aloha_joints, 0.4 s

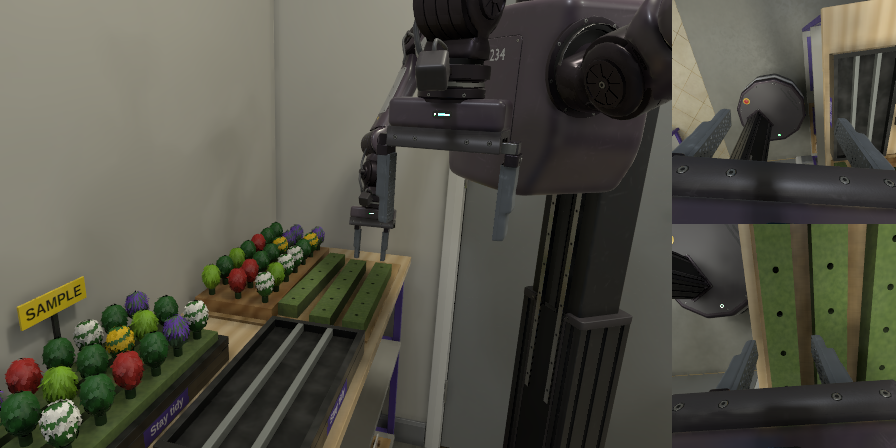R joints 39 114 -102 129 -23 -6 33, 169 -394 136, 11 17 -98, 86 -52 0, 56. L joints 157 62 -135 137 -82 31 -159, 332 258 417, 0 0 -100, 72 -70 0, 110. Torso joints 837. Base. Camera 566 690 546, -26 -93 -28, -96 26 2
[2.738, 1.085, -2.358, 2.391, -1.440, 0.533, -2.774, 1.00, 0.676, 1.994, -1.772, 2.259, -0.394, -0.113, 0.578, 0.51, 0.837, 0.000, 0.000, 0.000]

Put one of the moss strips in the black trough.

[2.738, 1.084, -2.358, 2.390, -1.439, 0.533, -2.774, 1.00, 0.650, 1.883, -1.843, 2.169, -0.294, -0.137, 0.556, 0.51, 0.837, 0.000, 0.000, 0.000]
